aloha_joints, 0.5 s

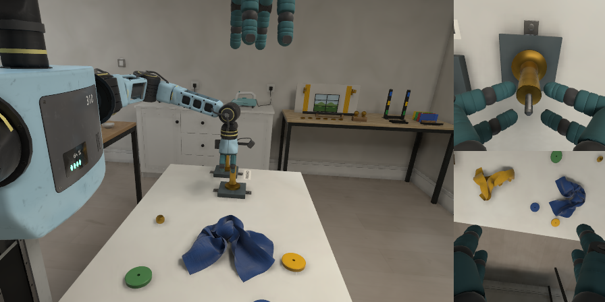R joints 156 22 -119 77 147 -106 -42, 396 -112 502, 0 0 -100, 0 100 0, 112, tips 19 -66 131, 19 66 131, -19 66 131, -19 -66 131. L joints 96 84 -111 101 -92 76 -80, 419 446 79, 0 0 -100, -13 -99 0, 27, tips 19 22 109, 19 -21 109, -19 -21 108, -19 21 108. Torso joints 691. Base. Camera 331 -474 475, 8 94 -32, 100 -8 3
[1.682, 1.459, -1.932, 1.762, -1.611, 1.320, -1.400, 0.24, 0.019, 0.022, 0.109, 0.019, -0.021, 0.109, -0.019, -0.021, 0.108, -0.019, 0.021, 0.108, 2.723, 0.376, -2.082, 1.347, 2.571, -1.855, -0.739, 1.00, 0.019, -0.066, 0.131, 0.019, 0.066, 0.131, -0.019, 0.066, 0.131, -0.019, -0.066, 0.131, 0.691, 0.000, 0.000, 0.000]

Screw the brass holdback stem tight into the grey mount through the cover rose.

[1.789, 1.388, -2.054, 1.755, -1.582, 1.302, 0.005, 0.24, 0.019, 0.022, 0.109, 0.019, -0.022, 0.108, -0.019, -0.021, 0.109, -0.019, 0.022, 0.109, 2.721, 0.375, -2.078, 1.342, 2.569, -1.859, -0.738, 1.00, 0.019, -0.066, 0.131, 0.019, 0.066, 0.131, -0.019, 0.066, 0.131, -0.019, -0.066, 0.131, 0.690, 0.000, 0.000, 0.000]
